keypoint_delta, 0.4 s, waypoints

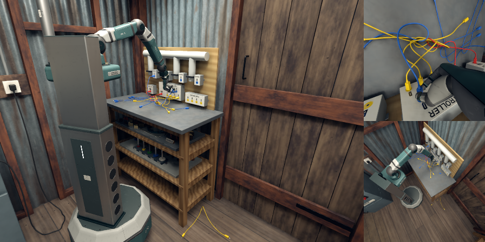R -66 362 1677, 79 59 17, -61 70 38, 2, tips 17 34 124, 16 57 126, 7 45 63. Base. Camera 1325, 0 35 93, 100 -1 0

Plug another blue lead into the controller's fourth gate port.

R509499508497504502502497499t502529487i506471485m500500500 B500500500
